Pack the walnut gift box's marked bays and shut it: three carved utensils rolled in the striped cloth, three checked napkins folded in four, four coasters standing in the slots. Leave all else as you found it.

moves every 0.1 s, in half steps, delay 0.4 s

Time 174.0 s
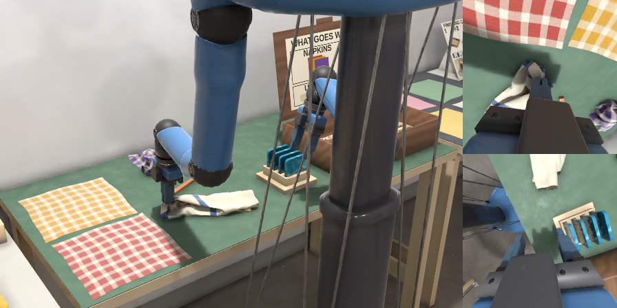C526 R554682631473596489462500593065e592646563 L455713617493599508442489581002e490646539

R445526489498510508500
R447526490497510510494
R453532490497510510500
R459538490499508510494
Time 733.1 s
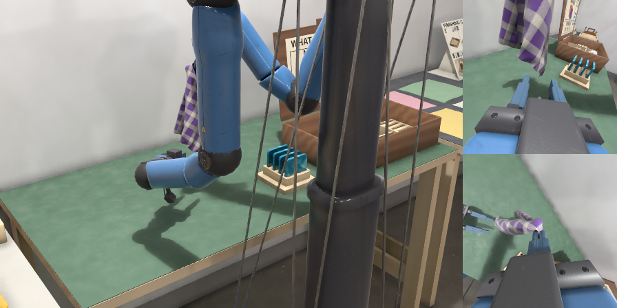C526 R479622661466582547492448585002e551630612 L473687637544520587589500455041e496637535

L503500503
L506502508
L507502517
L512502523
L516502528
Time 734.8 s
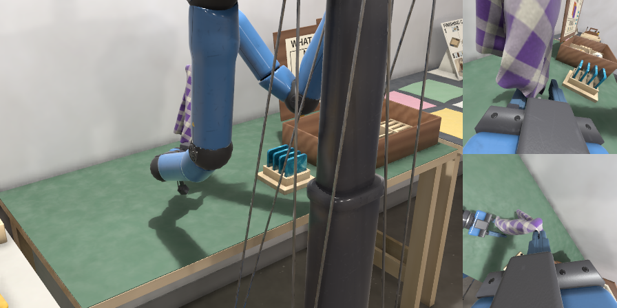C526 R479622661466582547492448585002e551630612 L481689652544521588589500455041e491636542

L501500503500500500494
hold
L502500501500500500494
L501500503
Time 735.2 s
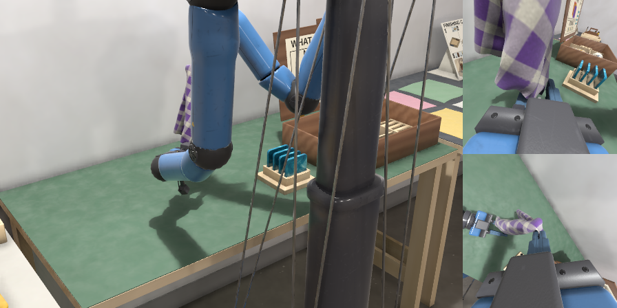C526 R479622661466582547492448585002e551630612 L482689653544521588589500455029e491636542

L501500503500500500494
hold
L500500500500500500497
hold
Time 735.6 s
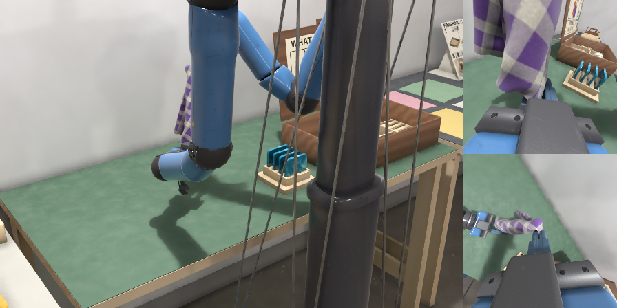C526 R479622661466582547492448585002e551630612 L482690653544521588589500455017e491636542

L500498500500500500497
hold
hold
hold
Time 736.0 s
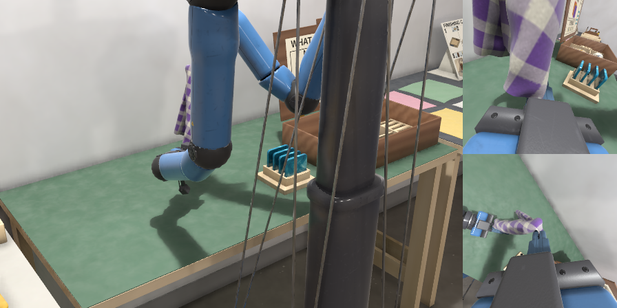C526 R479622661466582547492448585002e551630612 L482690654544521588589500455006e490636543

hold
hold
hold
hold
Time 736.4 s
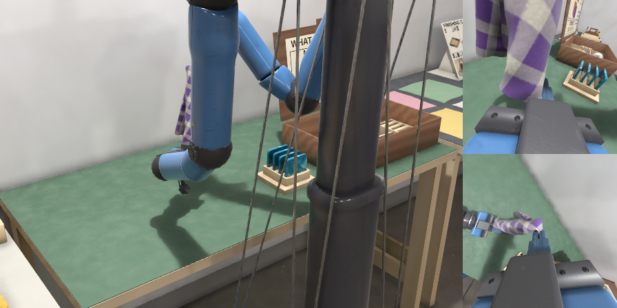C526 R479622661466582547492448585002e551630612 L482689654544521588589500455006e491636543

hold
hold
hold
L500500500500500500504
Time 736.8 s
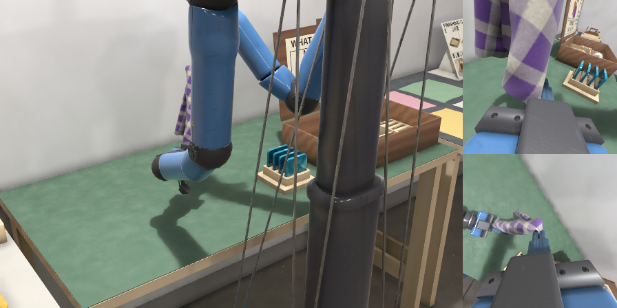C526 R479622661466582547492448585002e551630612 L482689654544521588589500455006e491636543

hold
hold
hold
hold
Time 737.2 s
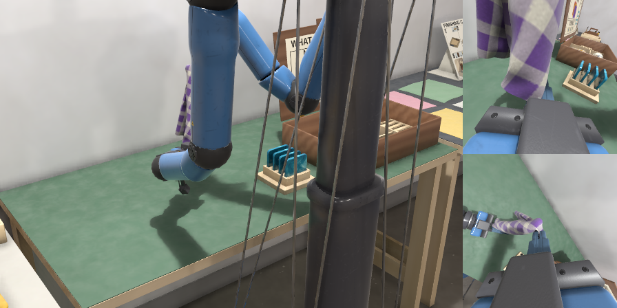C526 R479622661466582547492448585002e551630612 L482689654544521588589500455006e491636543

hold
hold
hold
hold
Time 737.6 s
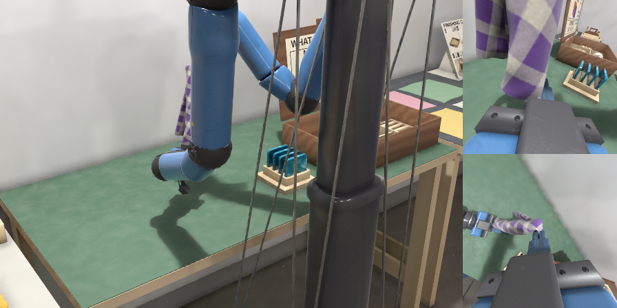C526 R479622661466582547492448585002e551630612 L482690654544521588589500455006e490636543

hold
hold
hold
hold
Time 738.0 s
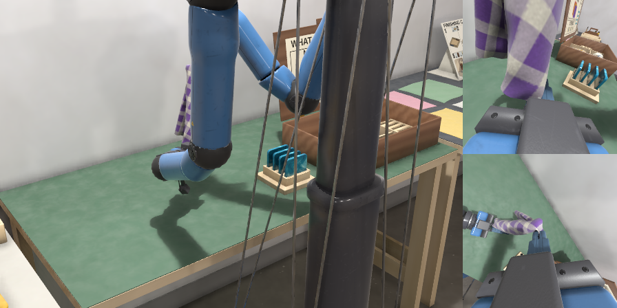C526 R479622661466582547492448585002e551630612 L482690654544521588589500455006e490636543

hold
hold
hold
hold
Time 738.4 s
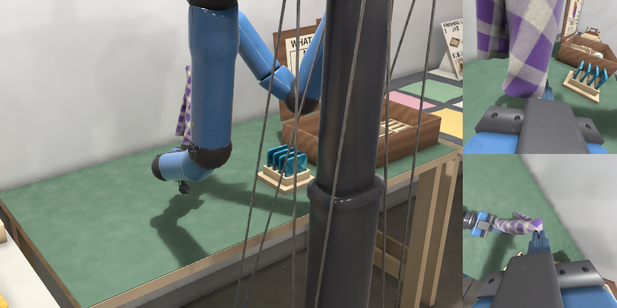C526 R479622661466582547492448585002e551630612 L482690654544521588589500455006e490636543

hold
hold
hold
hold
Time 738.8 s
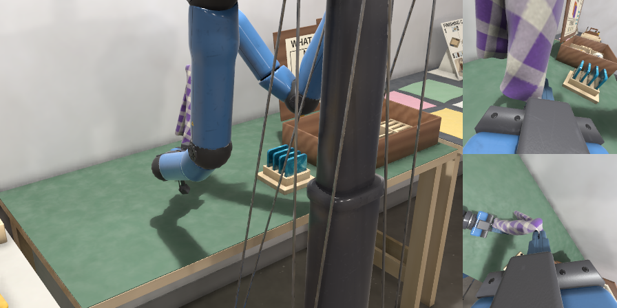C526 R479622661466582547492448585002e551630612 L482690654544521588589500455006e490636543

hold
hold
hold
hold
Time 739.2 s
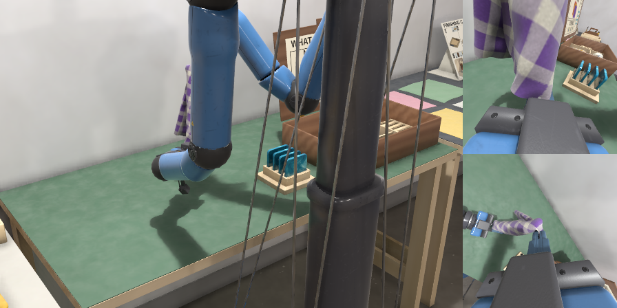C526 R479622661466582547492448585002e551630612 L482690654544521588589500455006e490636543

hold
hold
hold
hold
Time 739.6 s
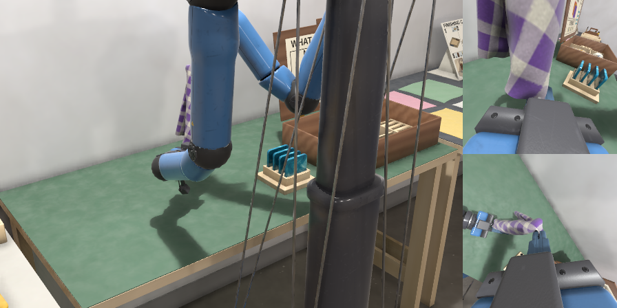C526 R479622661466582547492448585002e551630612 L482690654544521588589500455006e490636543

hold
hold
hold
hold
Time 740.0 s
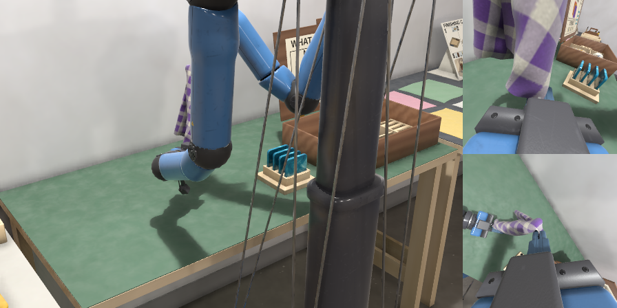C526 R479622661466582547492448585002e551630612 L482690654544521588589500455006e490636543

hold
hold
hold
hold
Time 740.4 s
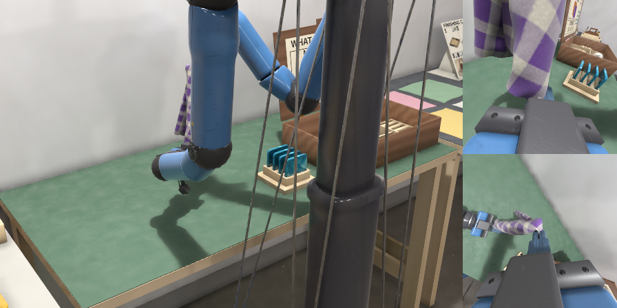C526 R479622661466582547492448585002e551630612 L482690654544521588589500455006e490636543

hold
hold
hold
hold
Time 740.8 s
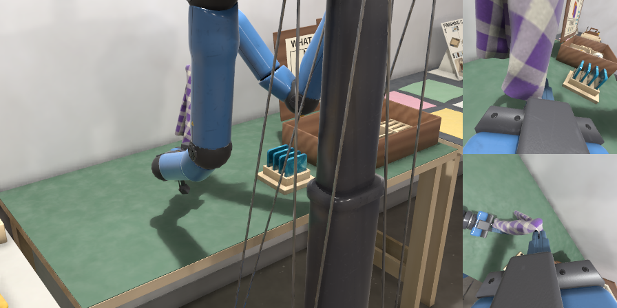C526 R479622661466582547492448585002e551630612 L482690654544521588589500455006e490636543

hold
hold
hold
hold
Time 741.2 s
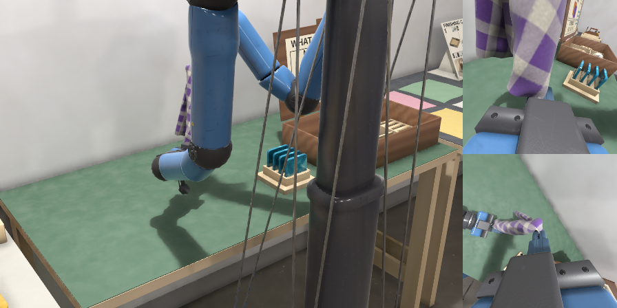C526 R479622661466582547492448585002e551630612 L482690654544521588589500455006e490636543

hold
hold
hold
hold
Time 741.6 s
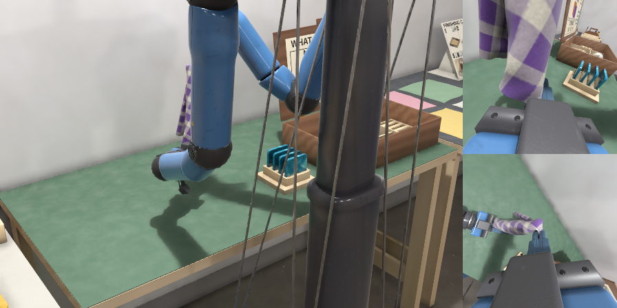C526 R479622661466582547492448585002e551630612 L482690654544521588589500455006e490636543

hold
hold
hold
hold
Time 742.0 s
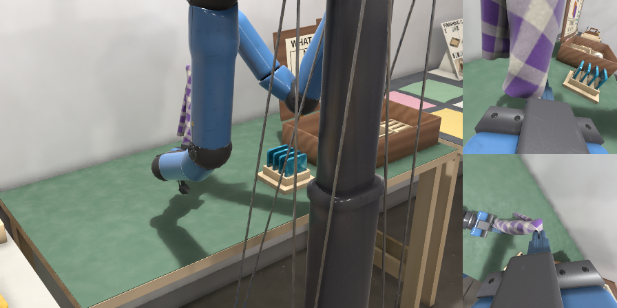C526 R479622661466582547492448585002e551630612 L482690654544521588589500455006e490636543

hold
hold
hold
hold
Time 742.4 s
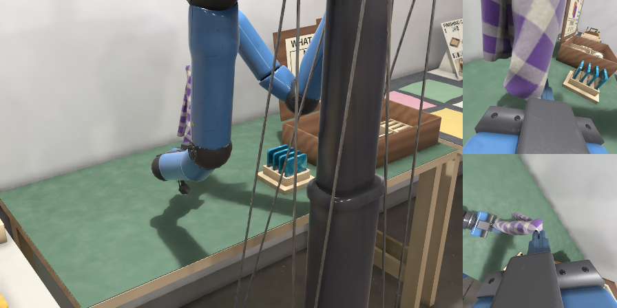C526 R479622661466582547492448585002e551630612 L482690654544521588589500455006e490636543

hold
hold
hold
hold
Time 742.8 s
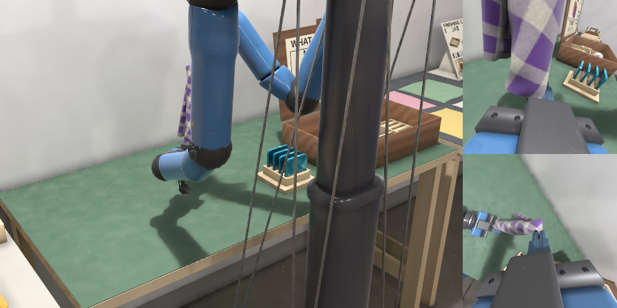C526 R479622661466582547492448585002e551630612 L482690654544521588589500455006e490636543

hold
hold
hold
hold
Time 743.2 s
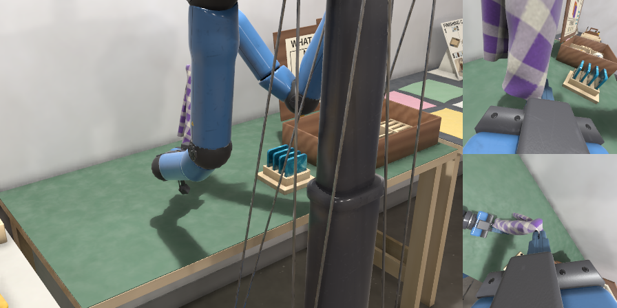C526 R479622661466582547492448585002e551630612 L482690654544521588589500455006e490636543

hold
hold
hold
hold
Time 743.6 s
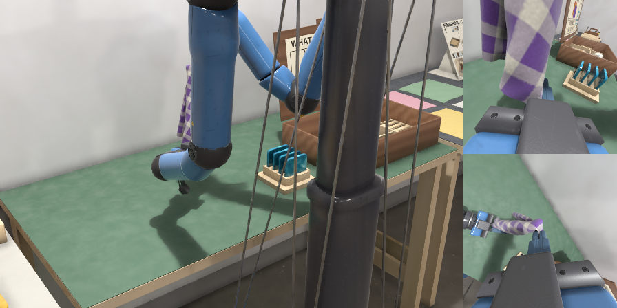C526 R479622661466582547492448585002e551630612 L482690654544521588589500455006e490636543

hold
hold
hold
hold
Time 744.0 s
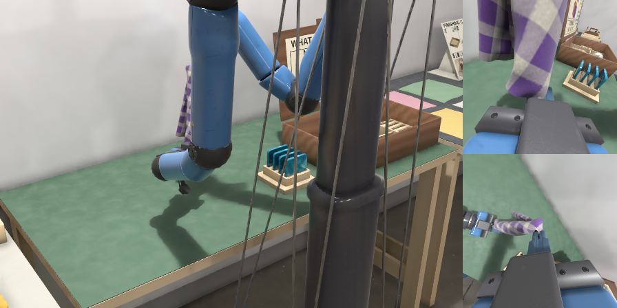C526 R479622661466582547492448585002e551630612 L482690654544521588589500455006e490636543

hold
hold
hold
hold
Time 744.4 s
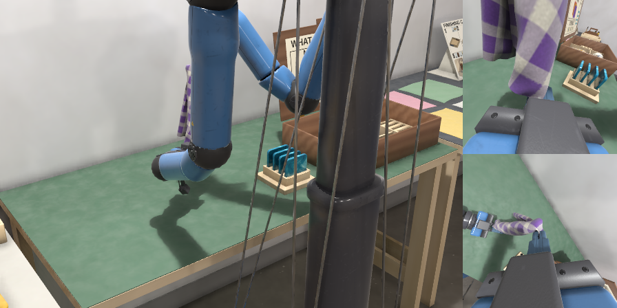C526 R479622661466582547492448585002e551630612 L482690654544521588589500455006e490636543

hold
hold
hold
hold
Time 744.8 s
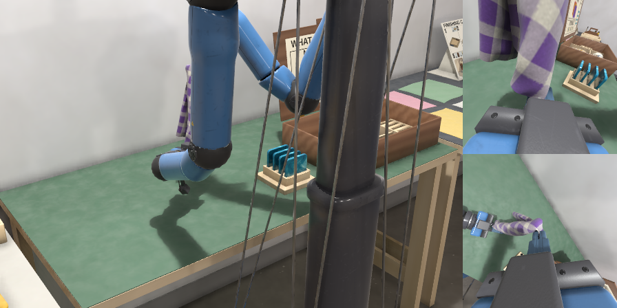C526 R479622661466582547492448585002e551630612 L482690654544521587589500455006e490636543

hold
hold
hold
hold
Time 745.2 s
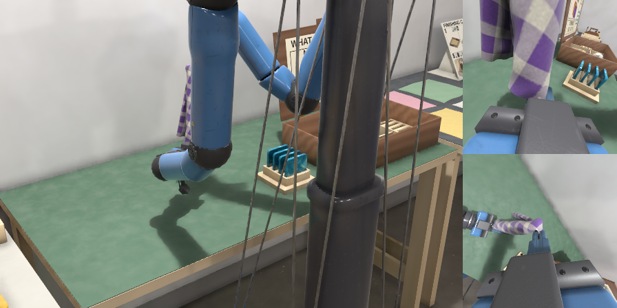C526 R479622661466582547492448585002e551630612 L482690654544521588589500455006e490636543

hold
hold
hold
hold
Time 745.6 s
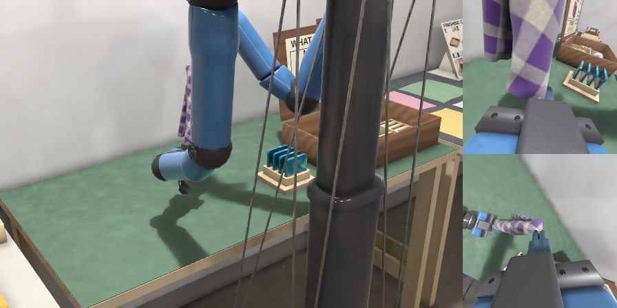C526 R479622661466582547492448585002e551630612 L482690654544521588589500455006e490636543

hold
hold
hold
hold
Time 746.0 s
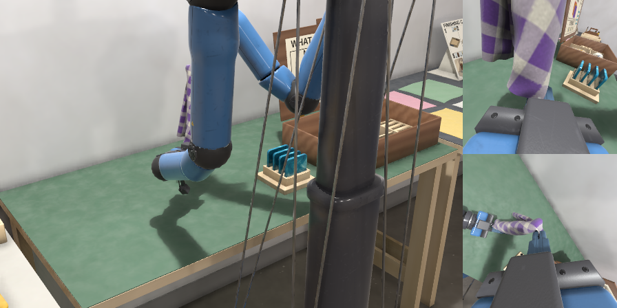C526 R479622661466582547492448585002e551630612 L482690654544521588589500455006e490636543

hold
hold
hold
hold
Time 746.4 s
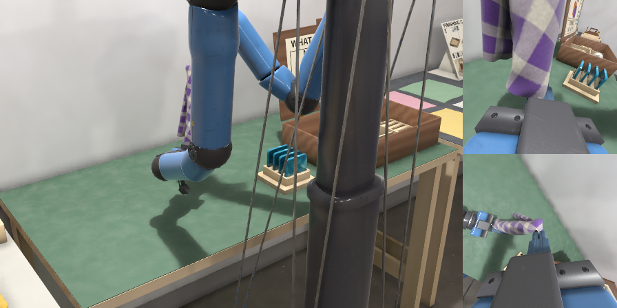C526 R479622661466582547492448585002e551630612 L482690654544521588589500455006e490636543

hold
hold
hold
hold
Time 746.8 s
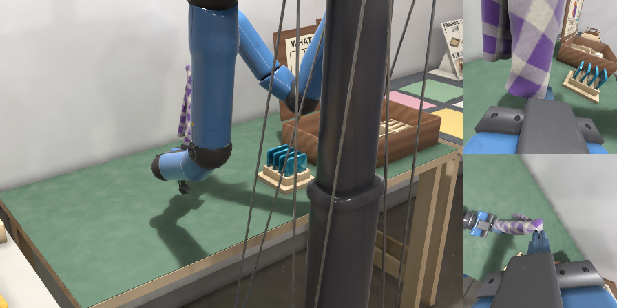C526 R479622661466582547492448585002e551630612 L482690654544521588589500455006e490636543

hold
hold
hold
hold
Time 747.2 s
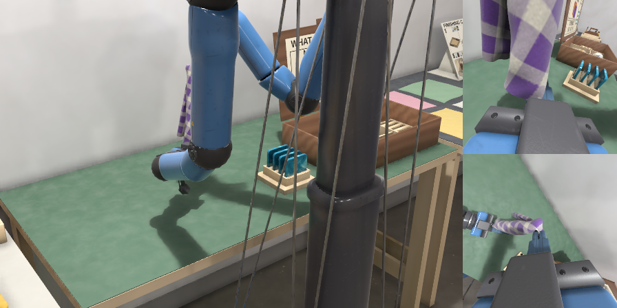C526 R479622661466582547492448585002e551630612 L482690654544521588589500455006e490636543

hold
hold
hold
hold
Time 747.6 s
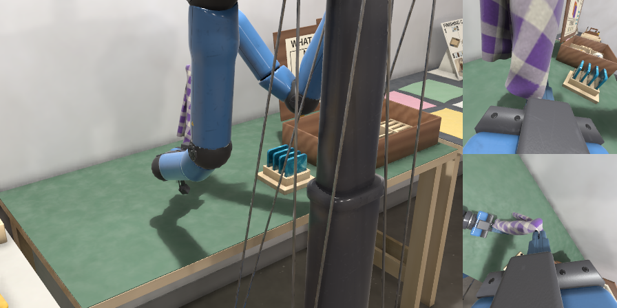C526 R479622661466582547492448585002e551630612 L482690654544521588589500455006e490636543

hold
hold
hold
hold
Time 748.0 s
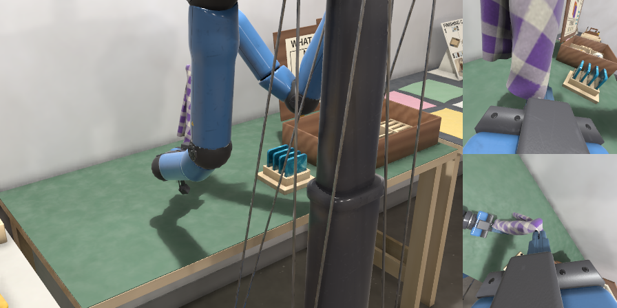C526 R479622661466582547492448585002e551630612 L482690654544521588589500455006e490636543

R502500501498500499500 L495498496497500501500
R503502503499498497500 L489498495496502505500
R504502508497496495500 L480496490493504508500
R505504510495496494500 L471494487488504511500
R509506513495494494500 L464494482485504516500
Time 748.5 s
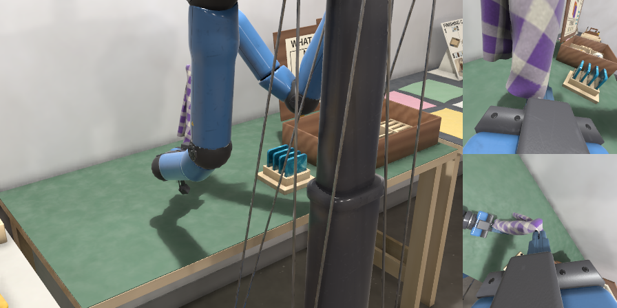C526 R479622661466582547492448585002e551630612 L482690654544521587589500455006e490636543

R510508514496492492500 L458492479482506517500
R510508514494492492500 L458492479482506517500
R510510514494494494500 L458490481482506517500
R509512513494494494500 L457488483482506517500
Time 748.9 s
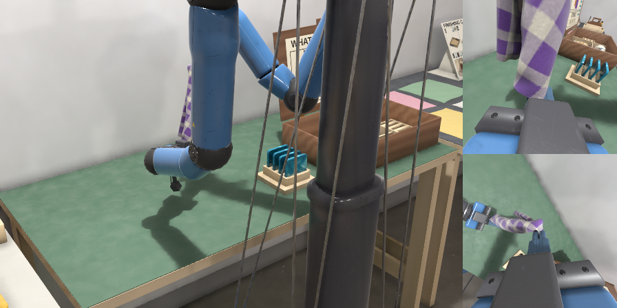C526 R480623663468584544487450586002e551630613 L477689651544530585588504453006e491636542

R509512513496492492500 L457486483481506519500
R507514513496492492500 L458484481481506519500
R507516513494492492500 L460482481482506517500
R507518511494492492500 L459482483482506517500
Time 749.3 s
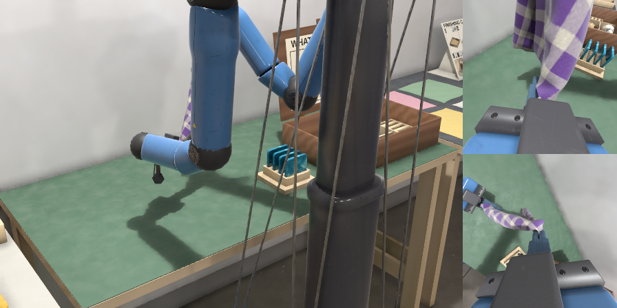C526 R482625666470587538480455587002e550629616 L467687646542547577585509448006e491636541

R507518511494494492500 L459482483482506517500
R505520510494494492500 L460478486482506517500
R505520510496492492500 L462478486481506519500
R504522508496492492500 L462476486481506519500
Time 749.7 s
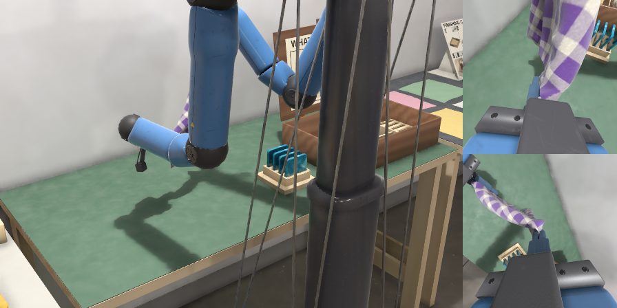C526 R484629669473591533472460587002e550629618 L458683642538563568581513443006e489636543

R503524505494492494500 L465476485482506517500
R502524507494492492500 L464474487482506517500
R502524507496492492500 L466474487480506517500
R501526504496492492500 L468472490480506517500
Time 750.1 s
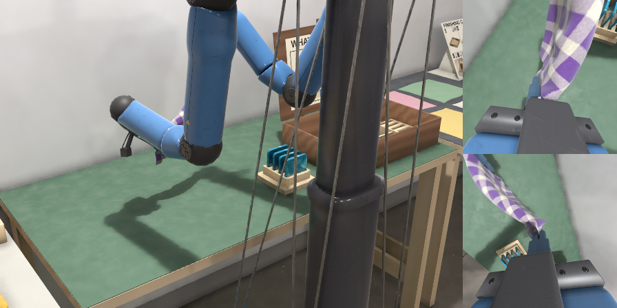C526 R485633671477593528465465587002e550629620 L449678639530576557576516437006e485636546

R499528504494494492500 L469472491482506517500
R497526503494494494500 L469470492481506519500
R497528501495492494500 L469470492481506519500
R496530501496492492500 L471470491482506517500
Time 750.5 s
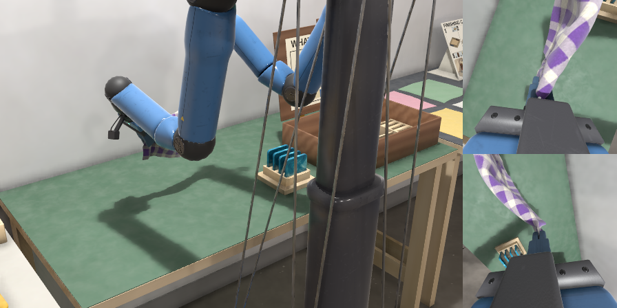C526 R485639673481595523458471586002e550628621 L441673636522587544571517432006e481635551

R496530501494492492500 L473468494482506517500
R494530498494492492500 L475468494482506517500
R492530498496492492500 L474468496482506517500
R492528498495494494500 L476470497485506516500
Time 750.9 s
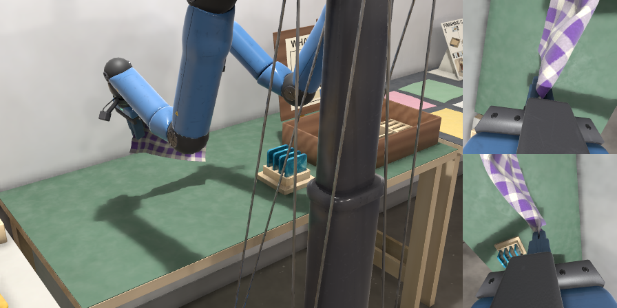C526 R485646673485597518452477584002e550628622 L434666634510595531566517426006e477633556

R494524498495494494500 L482474497485504514500
R496516499 L488482498489504509500
R498508499499498497500 L492490498494502506500
R500504500 L496494499
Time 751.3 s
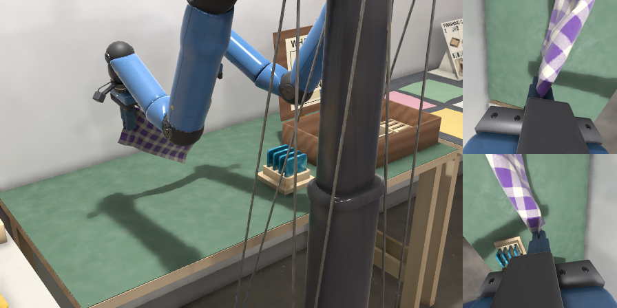C526 R483653673490599514445483582002e549627623 L428659633499598518560515422006e474631563

hold
hold
hold
hold
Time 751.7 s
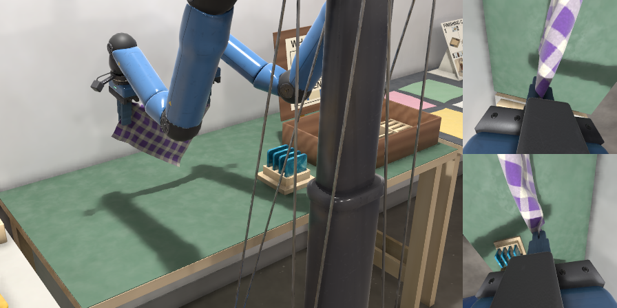C526 R482656673493599511443487581002e548626623 L426656633492599511557514419006e473629566

hold
hold
hold
hold
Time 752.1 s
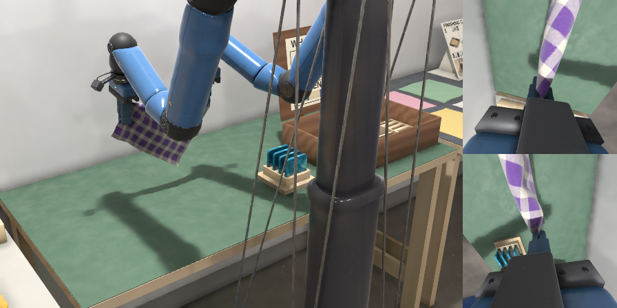C526 R482656673493599511443486581002e548626623 L426656633492599511557514419006e473629566

hold
hold
hold
hold
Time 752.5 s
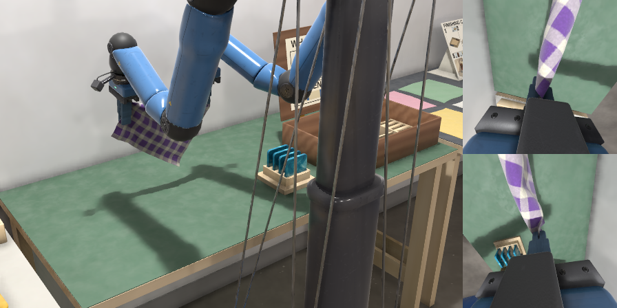C526 R482656673493599511443486581002e548626623 L426656633492599511557514419006e473629566

hold
hold
hold
hold
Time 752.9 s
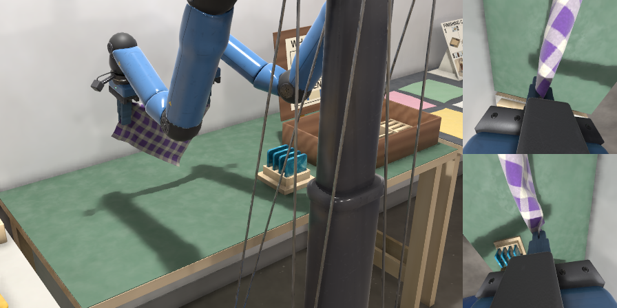C526 R482656673493599511443486581002e548626623 L426656633492599511557514419006e473629566

hold
hold
hold
hold
